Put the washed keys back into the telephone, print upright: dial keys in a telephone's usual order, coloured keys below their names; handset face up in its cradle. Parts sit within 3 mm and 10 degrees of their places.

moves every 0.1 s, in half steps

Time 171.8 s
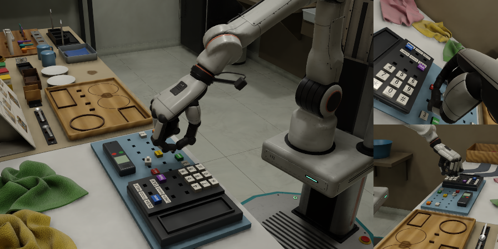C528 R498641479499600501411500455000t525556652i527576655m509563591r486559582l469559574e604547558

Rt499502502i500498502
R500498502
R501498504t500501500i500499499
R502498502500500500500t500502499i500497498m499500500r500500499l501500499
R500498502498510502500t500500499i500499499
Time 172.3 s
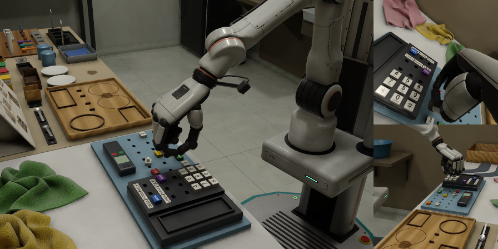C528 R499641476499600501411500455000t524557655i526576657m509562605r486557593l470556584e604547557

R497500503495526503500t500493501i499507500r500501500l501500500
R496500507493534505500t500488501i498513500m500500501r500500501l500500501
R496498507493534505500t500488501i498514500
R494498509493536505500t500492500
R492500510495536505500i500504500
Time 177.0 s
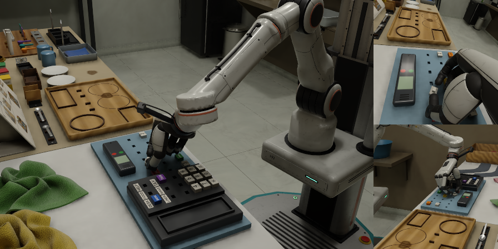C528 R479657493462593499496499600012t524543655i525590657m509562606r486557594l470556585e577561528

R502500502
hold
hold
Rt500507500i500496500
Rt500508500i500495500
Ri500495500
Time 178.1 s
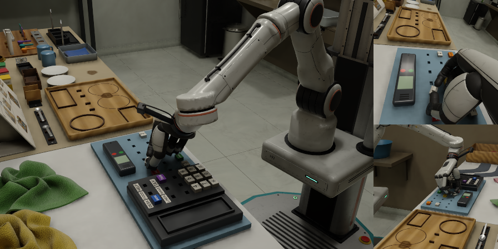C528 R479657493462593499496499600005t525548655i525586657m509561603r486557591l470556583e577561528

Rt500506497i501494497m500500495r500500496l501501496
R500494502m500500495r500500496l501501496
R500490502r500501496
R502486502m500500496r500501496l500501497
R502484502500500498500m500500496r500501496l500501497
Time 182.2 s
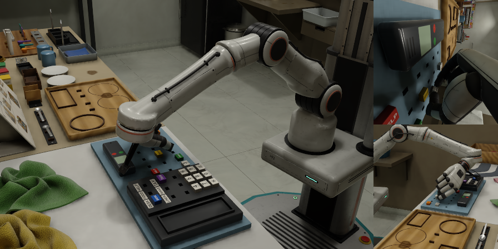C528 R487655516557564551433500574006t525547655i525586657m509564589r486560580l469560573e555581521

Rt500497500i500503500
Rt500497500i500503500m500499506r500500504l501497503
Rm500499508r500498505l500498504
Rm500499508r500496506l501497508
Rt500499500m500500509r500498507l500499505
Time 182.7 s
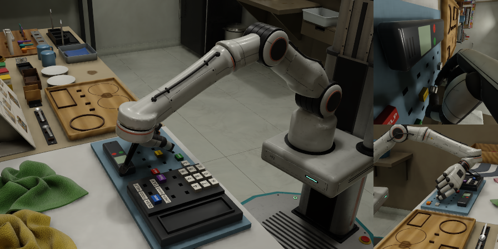C528 R487655516557564551433500574011t525544655i525589657m509563596r486558585l469557577e555581521

Rm500500508
R502498502i499501500m500499507r500500506l501500502
R502494502m500500503r500500503l501500502
R502486502r500500503l501500502
R500480500r500500502l500500503
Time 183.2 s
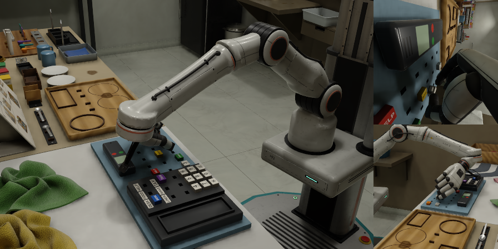C528 R487654516557564551433500574012t525543655i524591657m509562605r486557592l469556582e555580521

R502480502495500505500m500500501r500500502
R503486503486498515500
R505490503478498524500l501499501
R508492502475498527500
R507492504475500529500
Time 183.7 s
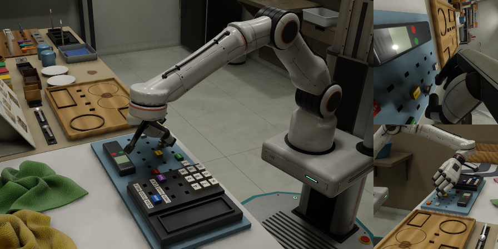C528 R487652516546578542432500573012t525543655i524591657m509562605r486557594l470555585e563569527

R506492501473500529500
R506492501473500527500
R508492502475500527500
R508492502475498529500
R508494502475498529500
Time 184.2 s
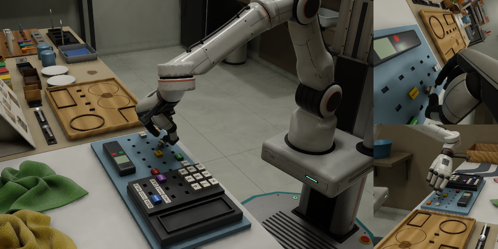C528 R487652515523595521431500573012t525543655i524591657m509562605r486557594l470555585e578556539

R507494504475500527500
R505494503475500527500
R507494504475500527500
R507496504476498525500
R507498504476498525500
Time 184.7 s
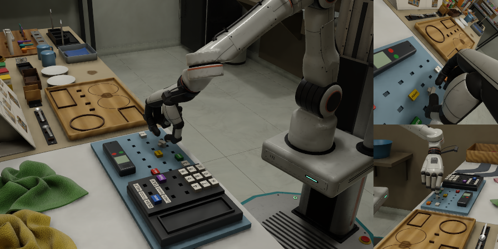C528 R488651515498600498430500572012t525543655i524591657m509562605r486557594l470555585e594549551

R507498506475500527500
R507498506475500527500
R507498506475500527500
R507500506477500528500
R507502506477500528500
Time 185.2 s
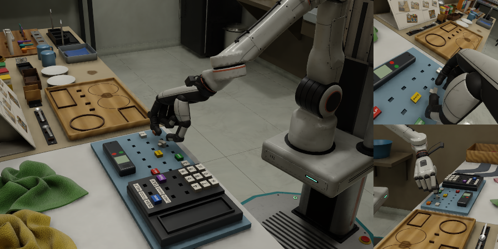C528 R488651514473593475430499571012t525543655i524591657m509562605r486557594l470555585e608546561

R505502503481500522500
R504500501487500511500
R502498500493500505500
R500498502
hold
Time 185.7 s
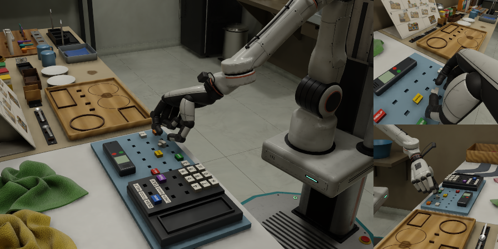C528 R488651514464586465430499571012t525543655i524591657m509562605r486557594l470555585e613546564

hold
hold
R500500502
R497504505502498500500
R496506507502496500500
R496508507500496500500
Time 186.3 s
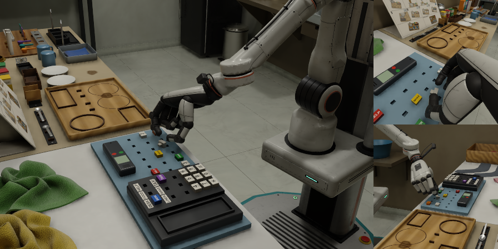C528 R488652515464587465428498570012t525543655i524591657m509562605r486557594l470555585e613546564

R494506507500496502500
R494506509500496502500
R497506505
R500508502
R500510500
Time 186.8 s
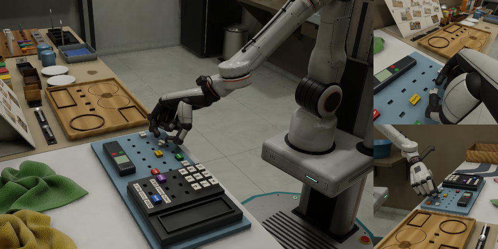C528 R487654516465586464427498568012t525543655i524591657m509562605r486557594l470555585e612546563

R500508500
R502506502
hold
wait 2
Rt500504500i501495500
Rt500505500
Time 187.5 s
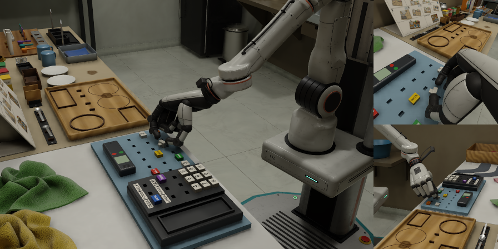C528 R487656516464586464427498568011t525544655i525590657m509562605r486557594l470555585e611546563

Ri501495500
Rt500503500i501495500
Ri500495500
Rt500499499i500498499
R500500500t500502498i500497498m500500497r500501497l500501498
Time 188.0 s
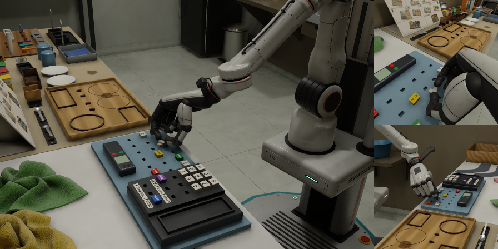C528 R487656516464586464427498568005t525547655i525585658m509562606r486557594l470555585e611546563

Rt501505497i501495497m500499495r500500496l501501496
R500498500r500500496
Rt501507497i501494497m500500495r500500496l501501496
R500496500m500500495r500500496l501501496
R500494500r500500496
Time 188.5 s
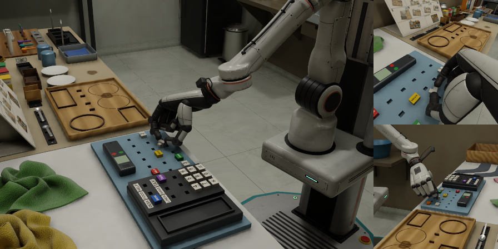C528 R487655516464586464427498568005t525546655i526584657m509562598r486557588l470557579e611546563

R500492500502500498500m500500496r500501496l500501497
R498490500506500493500m500500496r500501496l500501497
R496488499511500488500
R497486497518500482500m500500496r500501496l500501497
R495484495524502475500
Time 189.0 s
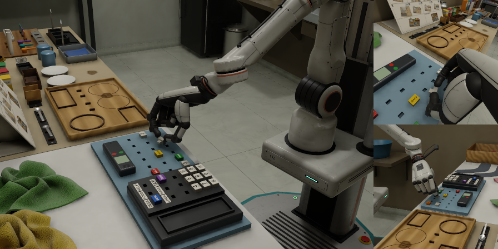C528 R486653516472592472427498568005t525546655i525584657m509561593r486558583l470558575e609546562

R494484492527502473500m500501497r499501497l500501498
R494486492527500471500m500502498r499502498
R493486494527500471500
R489490493527500473500
R487496493527502473500
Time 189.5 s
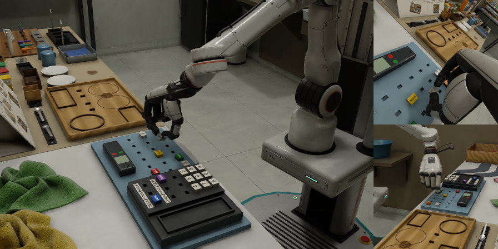C528 R486650516497600497428500569006t525546655i525584657m509563589r486560580l469559573e595548552

R487502495527502473500
R489508495527500473500
R491510496527500473500
R493510496527502473500
R495510497527502473500
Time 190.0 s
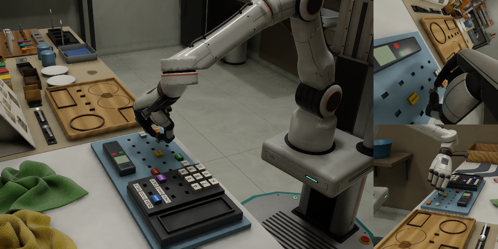C528 R484651516522595522429500570006t525546655i525584657m509563589r486560580l469559573e577557539

R495510497527500473500
R495510497527500473500
R495510497526500475500
R494508499527500473500
R496508499528502474500
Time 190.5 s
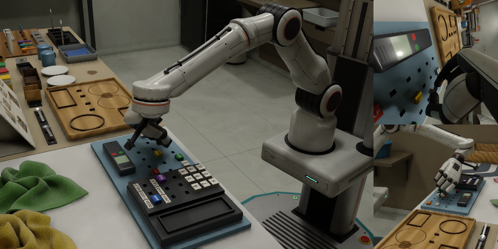C528 R484653515544578543430501571006t525546655i525584657m509563589r486560580l469559573e562571527

R496508499526502475500
R498506500518500482500
R500504502510500490500
hold
hold
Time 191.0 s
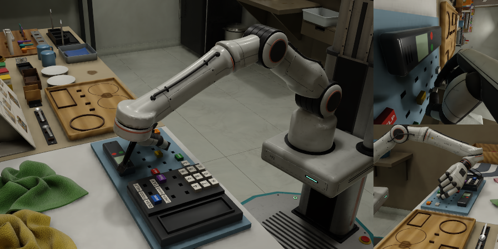C528 R484654515555565553430500572006t525546655i525584657m509563589r486560580l469559573e554582520

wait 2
R500498502
hold
R502502502
R502506502
R502506500
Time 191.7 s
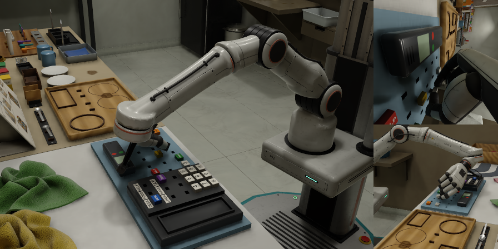C528 R484655515555565553430500572006t525546655i525584657m509563589r486560580l469559573e554582520

hold
R500500500t499507498i501493497r500502499l500500499
R500500500
R498500500
R498500500
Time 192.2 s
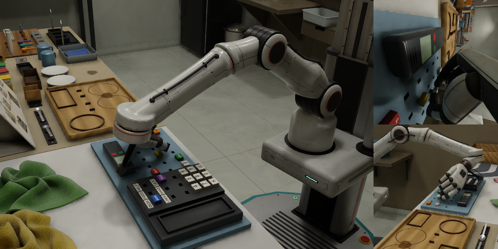C528 R483655515555565553430500572006t523546655i525584657m509563589r486561579l468559572e554583520

R500500500
hold
hold
Rt501504498i501496498
Rt500501500i500499500
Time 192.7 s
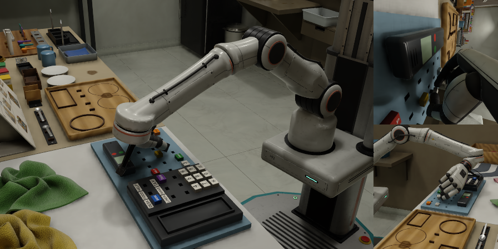C528 R483655515555565553430500572006t523546655i525584657m509563589r486561579l468559572e554583520

Rt500499500i500501500
Rt500498500i500502500
Rt500497500i500503500
Rt500497500i499505500m500499505r500499502l500499502
Rt501499500m500499508r500497509l501497508
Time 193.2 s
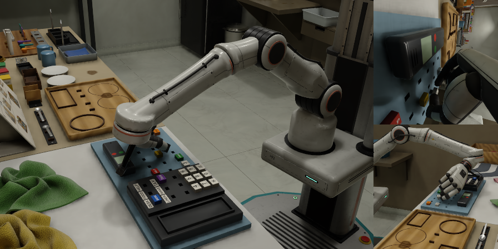C528 R483655515555565553430500572011t523543655i525588657m509563592r486561580l468559573e554583520

Rm500499508r500498506l501498506
Rm500500509r500496506l502497505
Rt501500499m500500508r500497505l501499506
Rm500500503
R502494502m500500503r500500503
